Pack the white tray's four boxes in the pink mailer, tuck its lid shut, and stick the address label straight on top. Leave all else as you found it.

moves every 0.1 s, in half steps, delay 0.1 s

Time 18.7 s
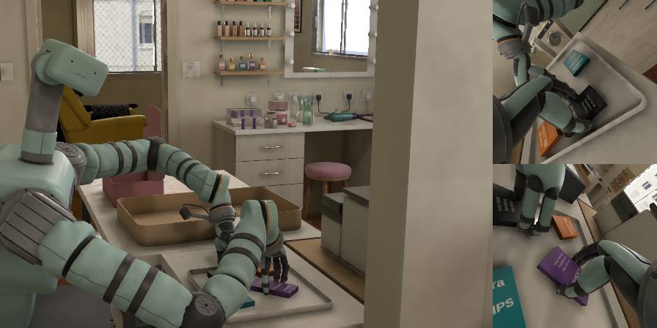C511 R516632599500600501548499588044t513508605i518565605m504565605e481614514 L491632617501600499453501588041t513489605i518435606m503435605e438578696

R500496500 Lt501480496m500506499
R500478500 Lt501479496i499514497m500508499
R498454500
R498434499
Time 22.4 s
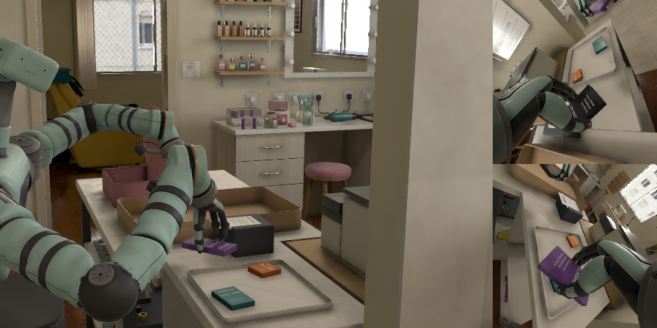C511 R483600575500600501549500587044t513508605i517565605m503565605e446593498 L463600661500600500418500558040t513488604i517436605m503436605e387558723

B494532503
B494537503
B493542504
Lt500480496i500513498 B492548505
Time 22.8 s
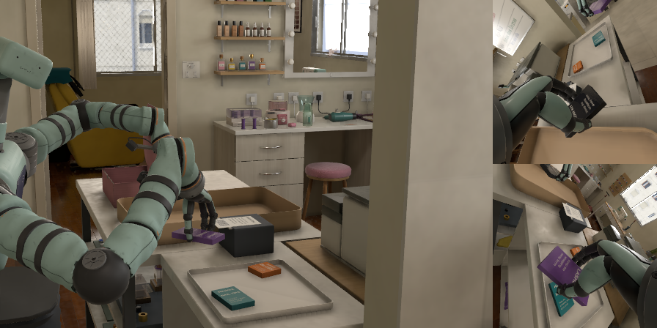C511 R476599590500600500548500587044t513508605i517565605m503565605e441593512 L456600676501600500418501557040t513488604i517436605m503436605e380558737

B491552506
B491556506
B490559506
B489562506
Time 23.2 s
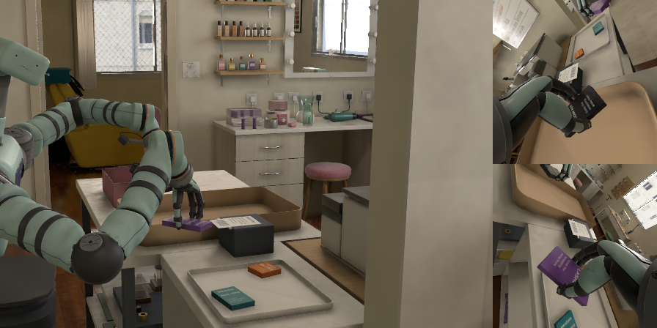C511 R466599617500600500547500588044t513508605i517565605m503565605e432593542 L444600703501600500417501556040t512488604i517436606m503436605e366558765

B489565506
B488567507
B488569507
B488570507
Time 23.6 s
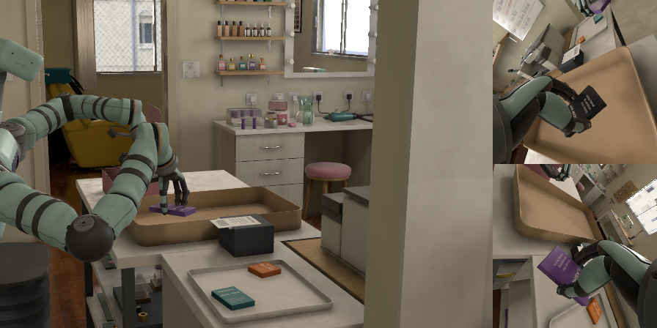C511 R456600643500600500545500589044t513508605i517565605m503565605e424593564 L433600728501600500416501554040t512488604i517436606m503436605e355558786

B488570507
B488570507
Rt500521497m500493498 B487571507
B488569507
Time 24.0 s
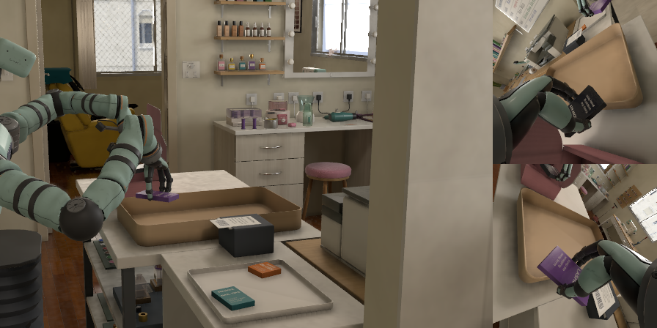C511 R443599675500600500543500590044t513508605i517565605m503565605e413593595 L418600759501600500415501552040t512488604i517436606m503436605e338558816

B488567507
B488566507
B489564506
B490560506
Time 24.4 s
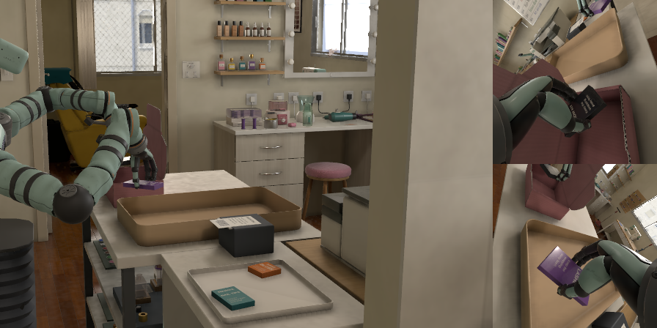C511 R429599706500600500541500591044t512508605i517565605m503566605e401593625 L402600790501600500414501550040t512488604i517436606m503436605e322558844

B490556506
B491553506
B492549505
B493544504
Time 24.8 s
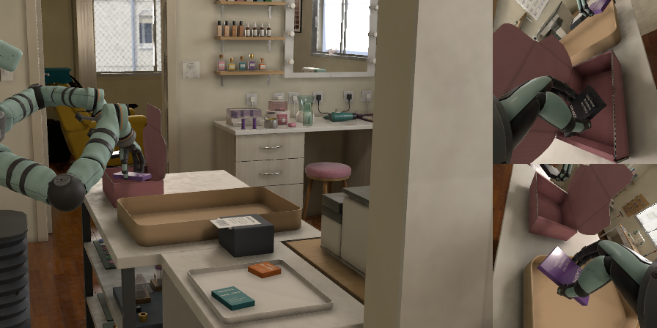C511 R417599732500600500540500592044t512508605i517565605m503566605e390593650 L388600815501600500413501549040t512488604i517436606m503436605e307558868

B493540504
Lt502480496m500508497 B494534503
B495528503
B496523503
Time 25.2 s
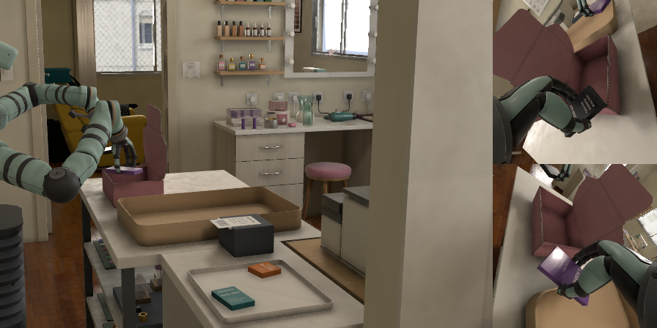C511 R408599750500600500539500592044t512508605i517565605m503566605e383593667 L379600832501600500412501548040t512488604i517436606m503436605e297558884

B497518502
B498512501
hold
hold
